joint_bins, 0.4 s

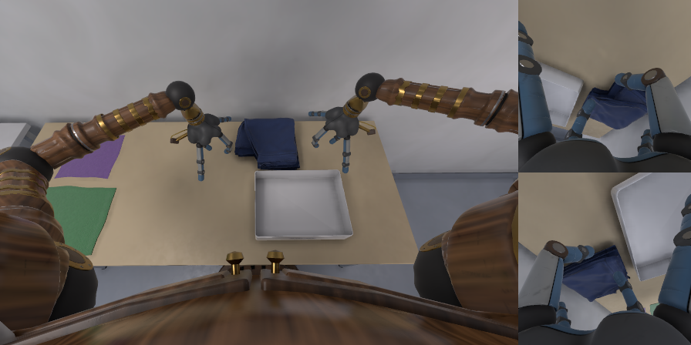R joints 63 84 -110 109 87 -64 -65, 610 -296 989, -1 21 -98, -34 92 20, 59, tips 0 -40 179, 146 0 157, 0 39 179, -146 0 158. L joints 55 67 -99 113 71 -81 -51, 593 152 990, -1 -21 -98, 34 92 -20, 60, tips 0 40 179, 145 0 159, 0 -40 178, -146 0 158. Torso joints 479. Base. Camera 102 -6 1704, 46 -1 -89, -3 -100 0

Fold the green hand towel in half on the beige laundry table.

128 128 128 128 128 128 128 78 128 128 128 128 128 128 128 128 128 128 128 128 128 128 128 128 128 128 128 78 128 128 128 128 128 128 128 128 128 128 128 128 128 124 156 128
